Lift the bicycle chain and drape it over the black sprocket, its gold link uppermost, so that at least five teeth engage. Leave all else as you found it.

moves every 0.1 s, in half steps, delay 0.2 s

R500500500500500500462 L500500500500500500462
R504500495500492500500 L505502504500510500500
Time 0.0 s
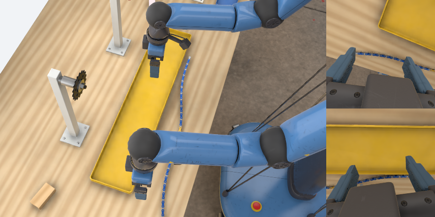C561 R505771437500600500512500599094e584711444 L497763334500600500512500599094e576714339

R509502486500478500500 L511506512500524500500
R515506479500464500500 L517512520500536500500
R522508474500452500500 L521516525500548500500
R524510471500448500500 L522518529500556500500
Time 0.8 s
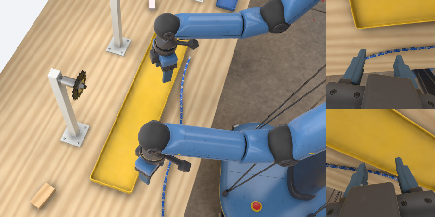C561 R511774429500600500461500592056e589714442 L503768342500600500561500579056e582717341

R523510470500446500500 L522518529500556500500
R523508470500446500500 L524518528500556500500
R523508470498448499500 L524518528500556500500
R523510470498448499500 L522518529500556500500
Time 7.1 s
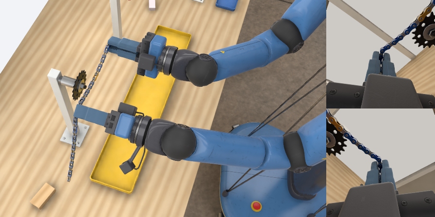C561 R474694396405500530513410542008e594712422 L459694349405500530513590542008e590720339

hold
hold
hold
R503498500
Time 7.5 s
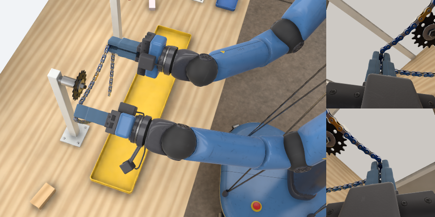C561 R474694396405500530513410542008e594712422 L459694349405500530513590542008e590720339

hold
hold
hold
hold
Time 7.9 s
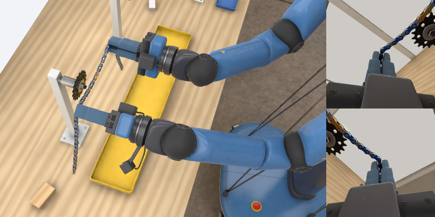C561 R474694396405500531513410542008e594712422 L459694349405500530513590542008e590720339

hold
hold
hold
hold
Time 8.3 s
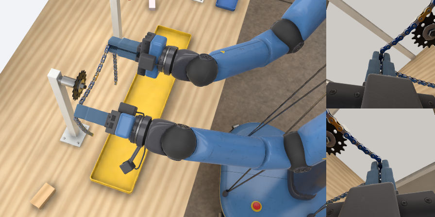C561 R474694396405500531513410542008e594712422 L459694349405500530513590542008e590720339

hold
hold
hold
hold
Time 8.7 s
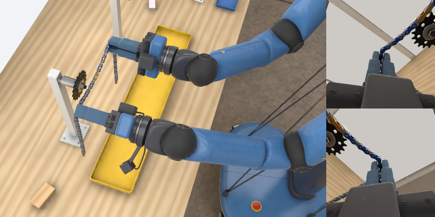C561 R474694396405500531513410542008e594712422 L459694349405500530513590542008e590720339

hold
hold
hold
hold
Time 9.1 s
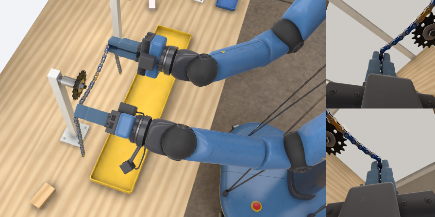C561 R474694396405500531513410542008e594712422 L459694349405500530513590542008e590720339

hold
hold
hold
hold
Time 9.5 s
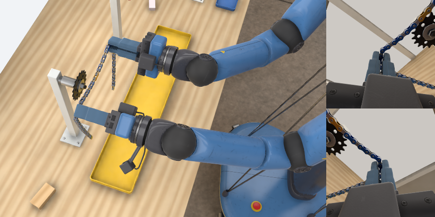C561 R474694396405500531513410542008e594712422 L459694349405500530513590542008e590720339

hold
hold
hold
hold
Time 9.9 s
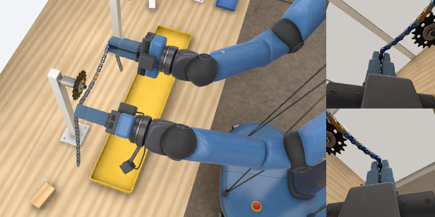C561 R474694396405500531513410542008e594712422 L459694349405500530513590542008e590720339

hold
hold
hold
hold
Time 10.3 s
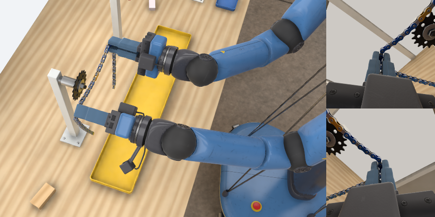C561 R474694396405501531513410542008e594712422 L459694349405500530513590542008e590720339

hold
hold
hold
hold
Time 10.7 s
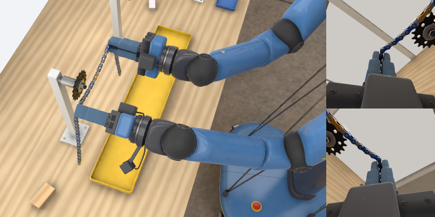C561 R474694396405501531513410542008e594712422 L459694349405500530513590542008e590720339

hold
hold
hold
hold
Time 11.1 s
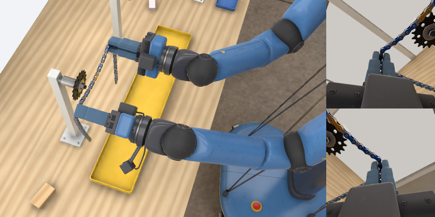C561 R474694396405501531513410542008e594712422 L459694349405500530513590542008e590720339

hold
hold
hold
hold
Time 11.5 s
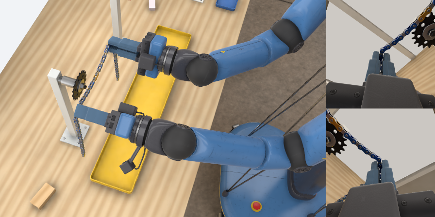C561 R474694396405501531513410542008e594712422 L459694349405500530513590542008e590720339

hold
hold
hold
hold
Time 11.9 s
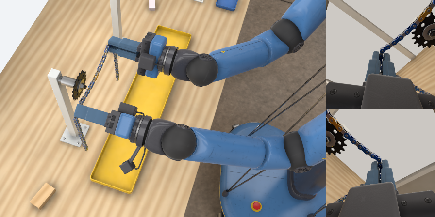C561 R474694396405501531513410542008e594712422 L459694349405500530513590542008e590720339

hold
hold
hold
hold
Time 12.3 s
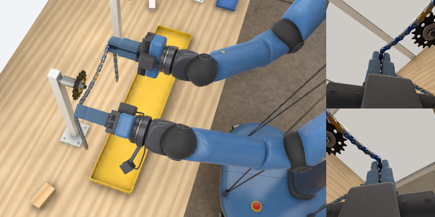C561 R474694396405501531513410542008e594712422 L459694349405500530513590542008e590720339

hold
hold
hold
hold
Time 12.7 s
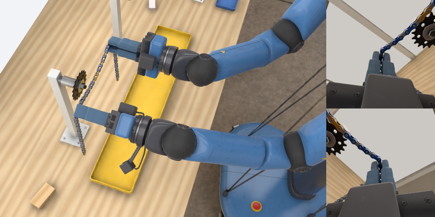C561 R474694396405501531513410542008e594712422 L459694349405500530513590542008e590720339

hold
hold
R497498500 L497498500
R483500504 L481498505500500500500
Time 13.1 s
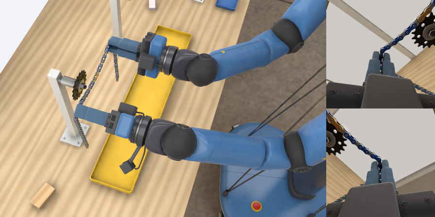C561 R474694396405501531513410542008e594712422 L459694349405500530513590542008e590720339

R465500510 L461500509
R457502511500500500500 L453502513
R457502511 L454504511
R469508508500500500500 L467506509500500497500
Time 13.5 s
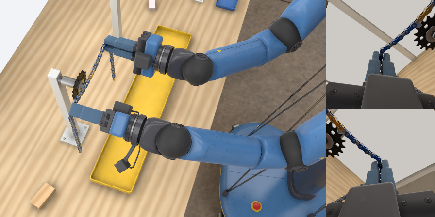C561 R470694397405500531513410542008e591711422 L455694350405499531513590542008e586719339

R485510506 L483510504
R496512502 L496514502
R501514498 L500516500
R503516500 L500518500
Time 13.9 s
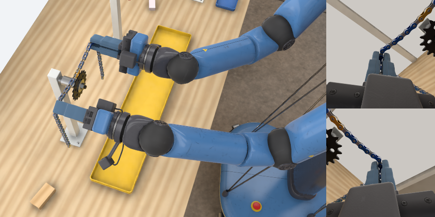C561 R463696399405501531513410542008e586708421 L448695352405500531514590542008e580716339

R500520500 L500520500
R500522500 L498522499
R500522500497500503500 L500522500503500500500
R500524497486500507500 L502524501514500496500
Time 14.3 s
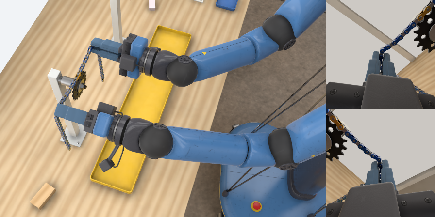C561 R463700399405501531513410542008e587708421 L447700352405500531514590542008e581717339

R501528496477500509500 L502530504525500492500
R498534493470500511500 L504534508530500489500
R498536490467500511500 L504536511532500487500
R496534486468500510500 L506536515530500489500
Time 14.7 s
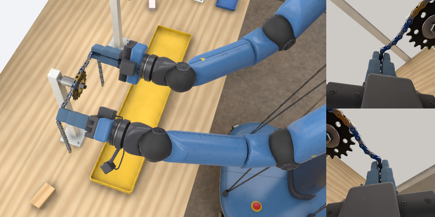C561 R463705399405500532517415550008e587708421 L447705353405500531516585550008e582717339

R496532483470498511500 L507534516530500489500
R494528482470498511500 L507528519532500490500
R494522479468500510500 L507524519533500489500
R495518481468500510500 L507518519532500487500
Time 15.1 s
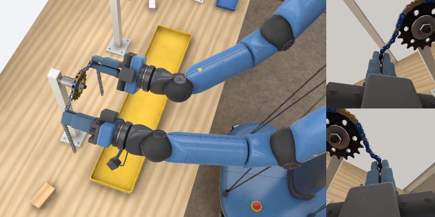C561 R462713396405500532523432569008e585706419 L448713356405500531523568569008e584718340

R496514483471498510500 L507514516529500490500
R498508490482498506500 L504508511518500494500
hold
hold
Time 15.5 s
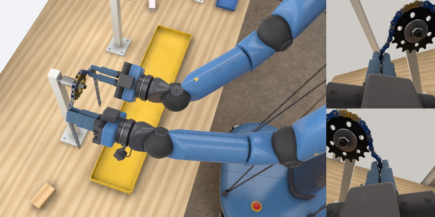C561 R460718392405500531527452583008e582703416 L450718360405500531527548584008e586719341

hold
R500498500499500502500
hold
L500496500
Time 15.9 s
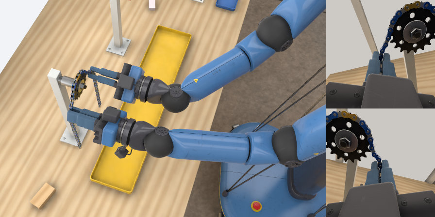C561 R460718391405500531527454585008e582703416 L450718360405501531528545585008e586719342

hold
hold
hold
hold
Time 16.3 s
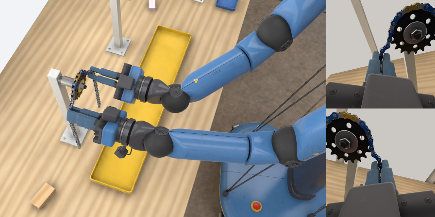C561 R460718391405500531528455585008e582702416 L450718360405500531528545585008e586719342

hold
hold
R502500501500500500540 L500500500500500500540
R502500501500500500540 L500500500500500500540
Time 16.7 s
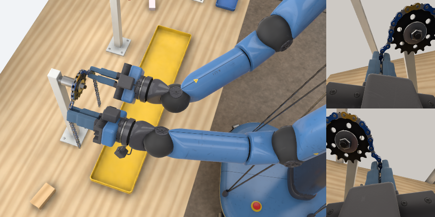C561 R460718391405500531528455585008e582702416 L450718360405500531528545585008e586719342

R500500500500500500540 L500500500500500500540
R500498500500500500540 L500498500500500500540
R500498500500500500540 L500498500500500500540
R502500501500500500540 L501498498500500500540
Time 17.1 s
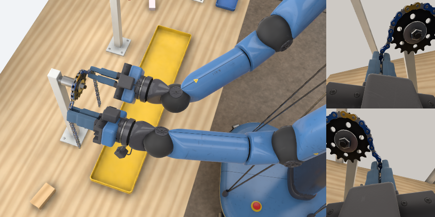C561 R460718391405500531528455585010e582702416 L450718360405500531528545585012e586719342

R502500501500500500540 L501500498500500500539
R501500498500500500532
hold
R500498500
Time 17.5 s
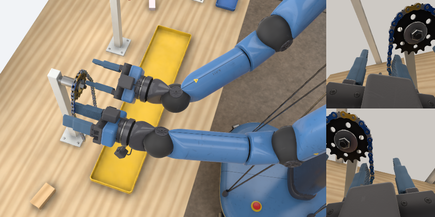C561 R460718391405500531528455585048e582703416 L450718360405500531528545585048e586719341

hold
hold
R508500496 L508498499
R522500492 L521498494
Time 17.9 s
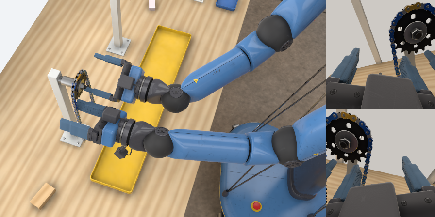C561 R460718391405500531528455585080e582702416 L450718360405500531528545585080e586719341

R544498488 L543500484
R569498483 L566500472
R588498480 L582498465
R593498479 L588496461
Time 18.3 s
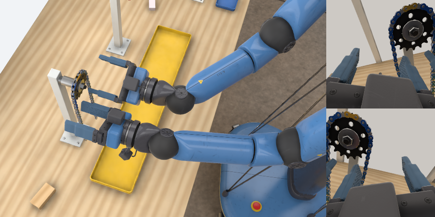C561 R465718390405500531528455585080e586706416 L454718358405501531528545585080e590720341

R581498482 L575498467
R557500488 L552498476
R531500495 L527500486
R510502498 L509500495
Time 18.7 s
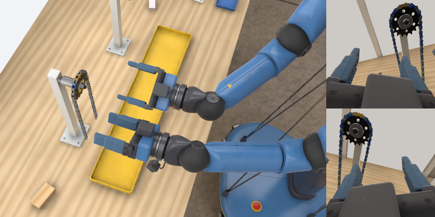C561 R484718385405500531527455585080e600714420 L473718350405501531528545585080e607724340

hold
hold
hold
hold
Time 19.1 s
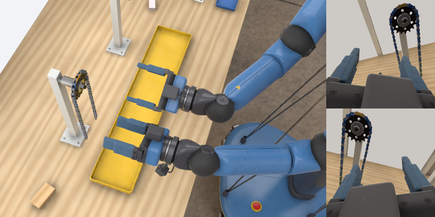C561 R488718385405500531528455585080e602716421 L476718349405500531528545585080e611725340

L502500501
R503498500
L501502498
L501500498
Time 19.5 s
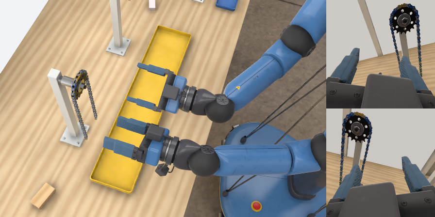C561 R488718385405500531528455585080e602716421 L476718349405500531528545585080e611725340

hold
hold
hold
hold
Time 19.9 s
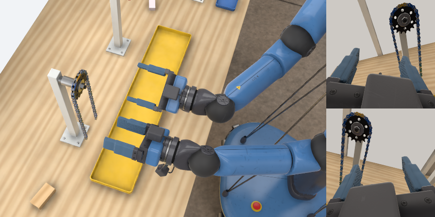C561 R488718385405500531528455585080e603716421 L476718349405500531528545585080e611725340

hold
hold
hold
hold
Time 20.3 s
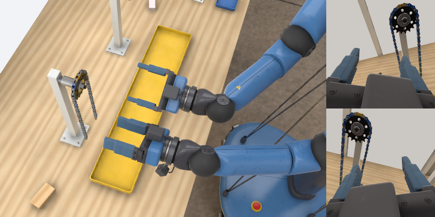C561 R488718385405500531528455585080e603716421 L476718349405500531528545585080e611725340

hold
hold
hold
hold
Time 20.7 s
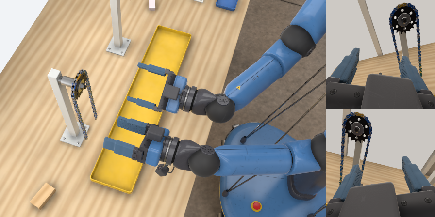C561 R488718385405500531528455585080e603716421 L476718349405500531528545585080e611725340

done
